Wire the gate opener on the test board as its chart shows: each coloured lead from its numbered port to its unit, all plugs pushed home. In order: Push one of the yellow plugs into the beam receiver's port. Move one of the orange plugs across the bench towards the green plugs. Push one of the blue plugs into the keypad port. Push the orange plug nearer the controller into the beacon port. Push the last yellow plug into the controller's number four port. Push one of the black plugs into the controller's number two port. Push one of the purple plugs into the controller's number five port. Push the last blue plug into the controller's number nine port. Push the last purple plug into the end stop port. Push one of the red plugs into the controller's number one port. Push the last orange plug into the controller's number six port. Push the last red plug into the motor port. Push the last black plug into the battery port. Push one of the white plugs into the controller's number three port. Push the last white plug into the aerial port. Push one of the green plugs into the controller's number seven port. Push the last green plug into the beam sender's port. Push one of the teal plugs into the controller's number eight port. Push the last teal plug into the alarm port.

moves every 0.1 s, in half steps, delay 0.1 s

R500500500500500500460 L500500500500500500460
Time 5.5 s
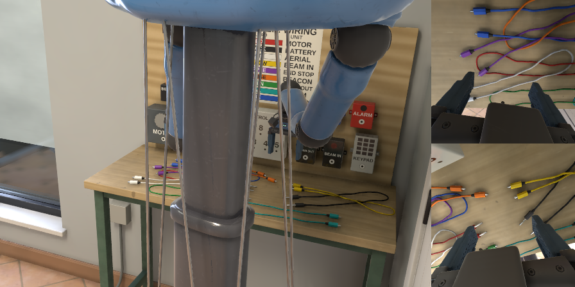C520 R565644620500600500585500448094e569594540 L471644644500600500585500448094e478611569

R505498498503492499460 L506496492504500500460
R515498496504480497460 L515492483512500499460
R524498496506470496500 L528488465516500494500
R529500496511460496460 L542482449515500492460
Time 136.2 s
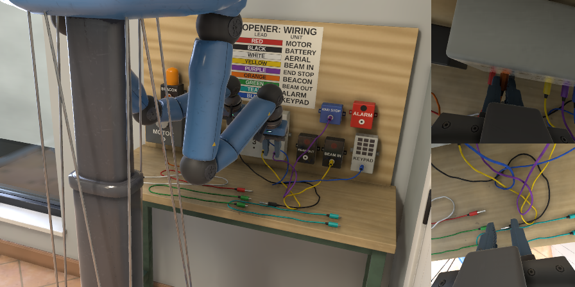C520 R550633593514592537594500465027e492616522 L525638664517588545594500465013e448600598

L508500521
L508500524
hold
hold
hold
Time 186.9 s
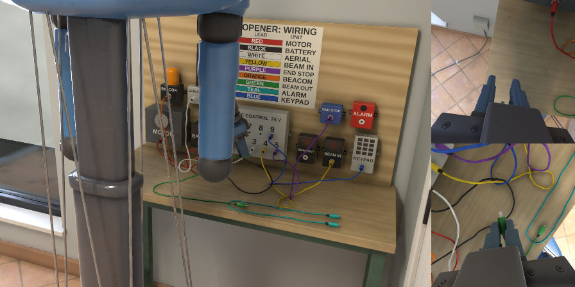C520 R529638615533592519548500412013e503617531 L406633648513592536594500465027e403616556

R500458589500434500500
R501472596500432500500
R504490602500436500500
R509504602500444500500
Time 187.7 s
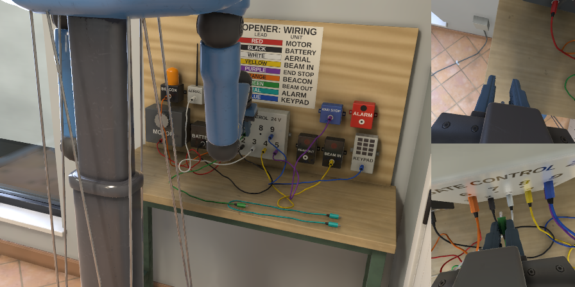C520 R533636653514593535593500464013e509613560 L406633648513592536594500465027e403616556

R507512519
R502504505
hold
hold
R503500504
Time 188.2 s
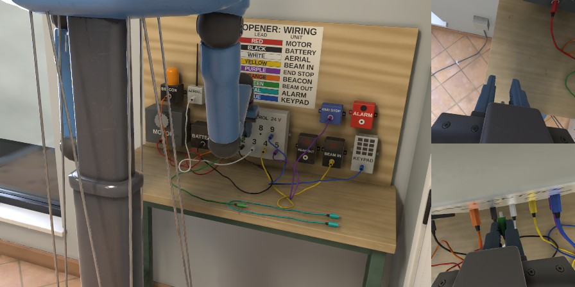C520 R533637655513593535593500464013e509612562 L406633648513592536594500465027e403616556

R505502509501502498500
R504500511
R504498511
R504498511
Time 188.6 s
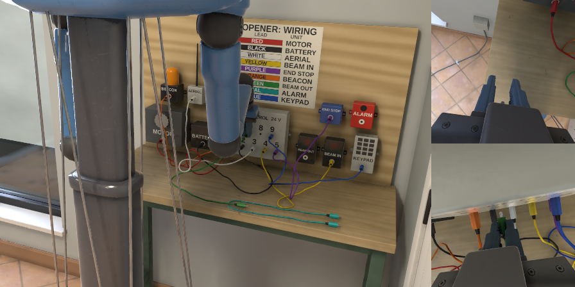C520 R534638657514592536593500464013e509612564 L406633648513592536594500465027e403616556

R504500511
R504500511
R505500513
R506500516
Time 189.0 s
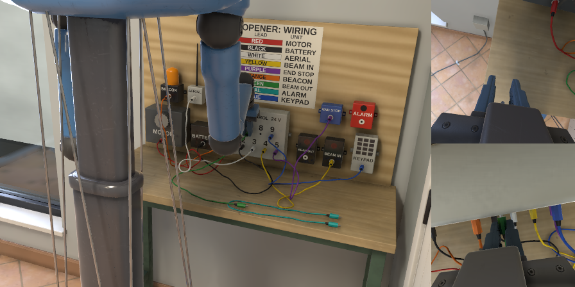C520 R535637659514593535593500464013e510611566 L406633648514592536594500465027e403616556

R507500519503500499500
R508500520
R508500521
R507500517
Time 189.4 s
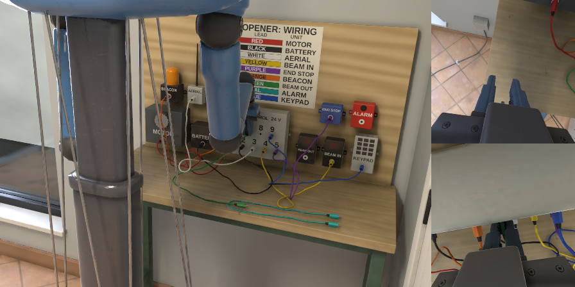C520 R535637660514593535593500464013e511610567 L405633648514592536594500465027e403616556

hold
hold
hold
R503500508
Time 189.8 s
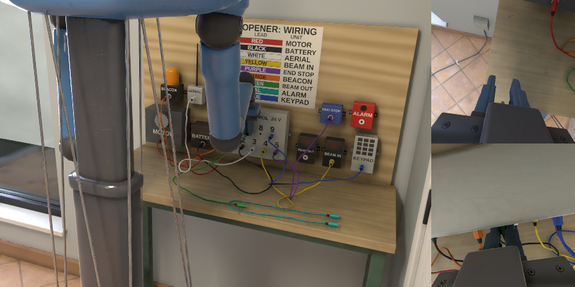C520 R535638660514593534593500464013e511610567 L405633648514592536594500465027e403616556

R501500503
R499500497
R498500495
hold
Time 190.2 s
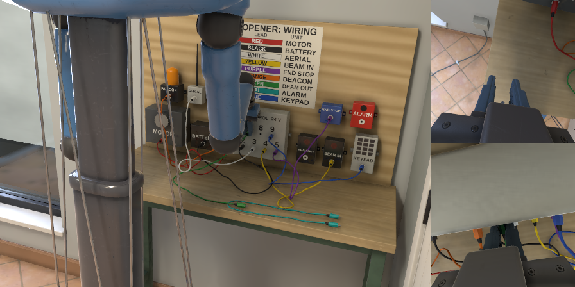C520 R535638660514592536593500464013e510611566 L406633649513592536594500465027e403616557

hold
R498500499
R500500500499500502511
R500500500
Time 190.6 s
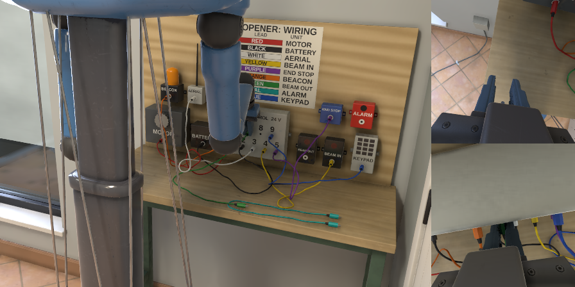C520 R535638660514592536593500464013e510611566 L406633648513592536594500465027e403616556

hold
hold
hold
hold
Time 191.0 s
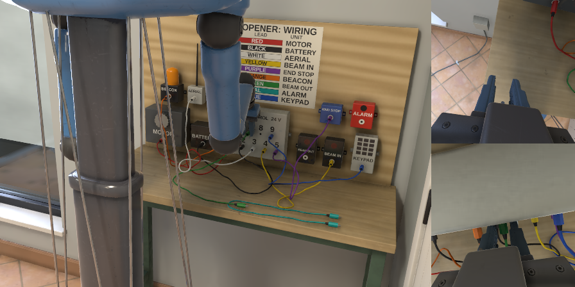C520 R535638660514592536593500464024e510611566 L406633648513592536594500465027e403616556

R499496497
R493482483
R487466467
R481454447500506500503
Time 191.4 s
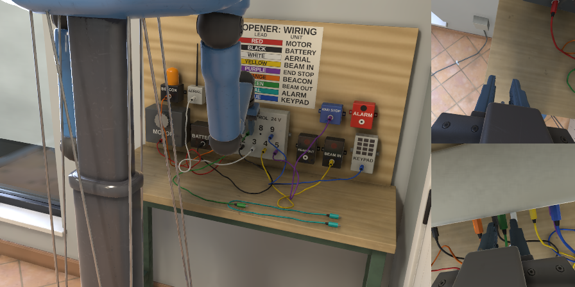C520 R534634657514592536593500464024e510612564 L406633648513592536594500465027e403616556

R478450430498514499500
R475458413498528499500
R473470398497542501500
R475486390499552502500
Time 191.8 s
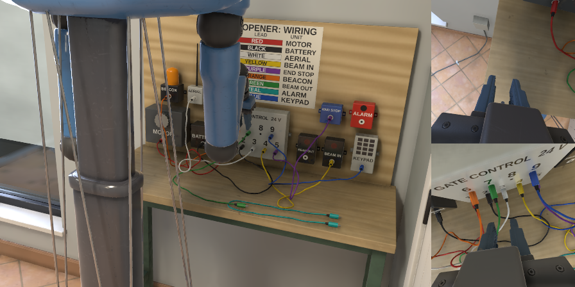C520 R529625638521592532584500446027e506615553 L406633648513592536594500465027e403616556

R479500386502556501500
R486512385506558501500
R491522385508558502500
R496534387505560504500
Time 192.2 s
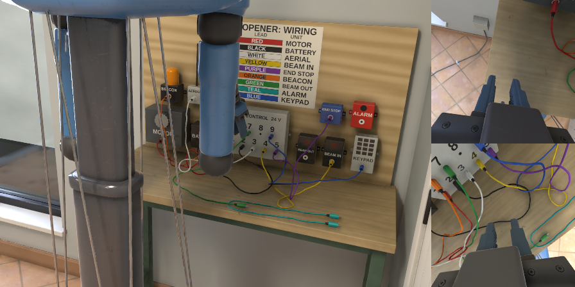C520 R525627613532591525554504416027e503617532 L406633648514592536594500465027e403616556

R499546391500562504500
R502562399493564505500
R503576410489562508500
R502586430490558506500
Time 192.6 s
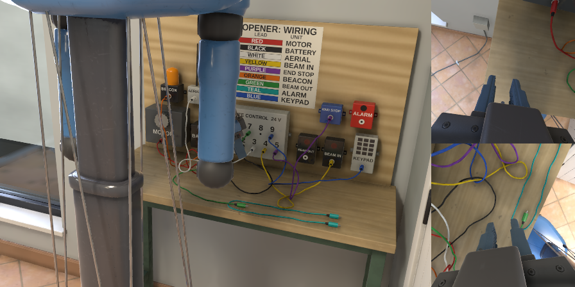C520 R525640591535593506509503400027e502615514 L406633648513592536594500465027e403616556

R501590447494550504500
R501584465496540503500
R500574478499530502500
R499560488502518501500
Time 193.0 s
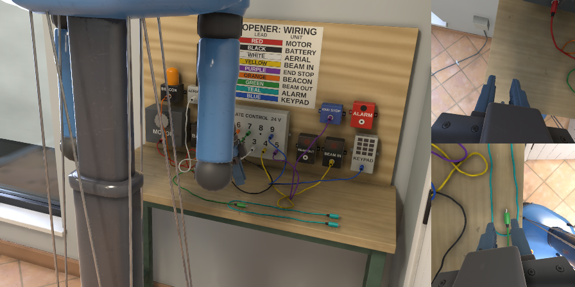C520 R525658582533594492477499403027e501614508 L406633648513592536594500465027e403616556

R500544496
R501524498
R500508500500500500500
hold
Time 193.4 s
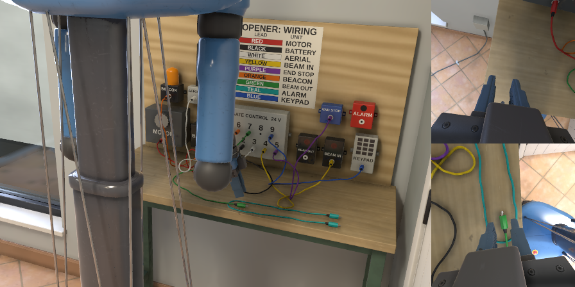C520 R525665582533594491474500403027e501613507 L406633648513592536594500465027e403616556

hold
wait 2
R500504500500500500495
R499510502
R501512503
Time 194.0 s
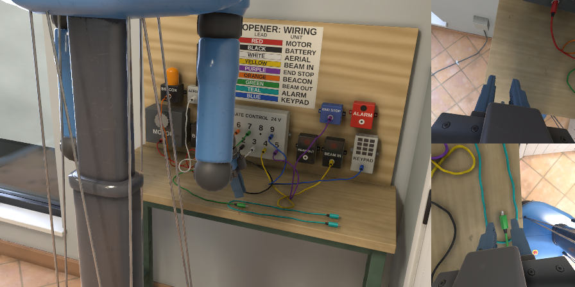C520 R525666582533594491474500403027e501613508 L406633648513592536594500465027e403616556

R501514503
R501522503
R499530502
R500528500
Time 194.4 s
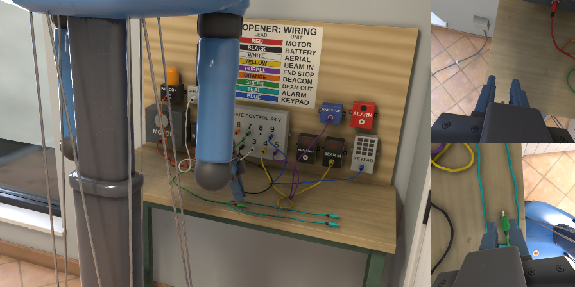C520 R526671583533594491474500403022e501614508 L406633648513592536594500465027e403616556

R500524500
R500516500
R500508500
hold
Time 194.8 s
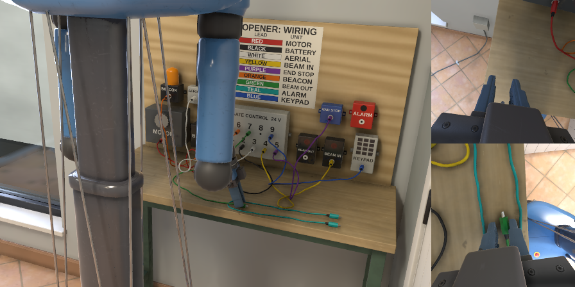C520 R526675583533594491474500403022e501614508 L406633648513592536594500465027e403616556

hold
R500500500500500500478
hold
hold
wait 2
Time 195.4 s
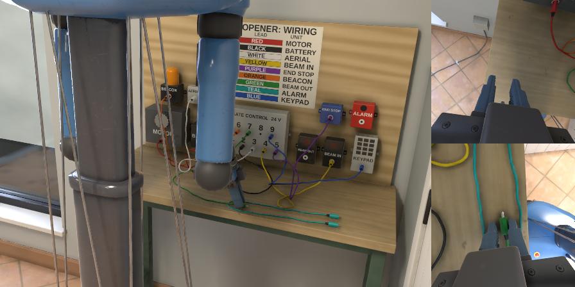C520 R526675583533594491474500403013e501614508 L406633648513592536594500465027e403616556

hold
hold
hold
R500476500
R504452502500498500500
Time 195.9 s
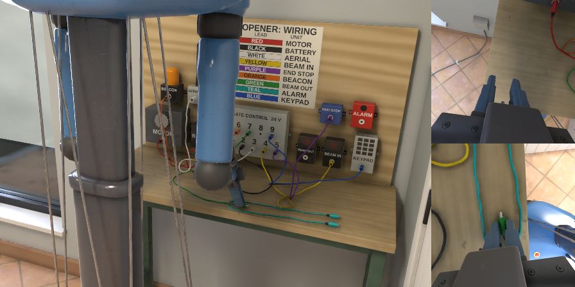C520 R526673583533594491474500403013e501614508 L406633648513592536594500465027e403616556

R508434506497490501500
R512420512496480500500
R519408520496472500500
R529404527496468500500
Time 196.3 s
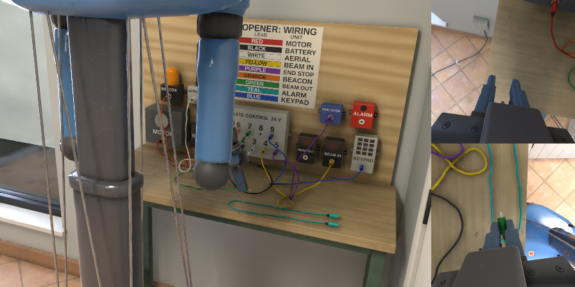C520 R528656585533594494488498401013e500614511 L406633648513592536594500465027e403616556

R539406534496464498500
R549410541498460495500
R558418550500456491500
R563426554501454489500
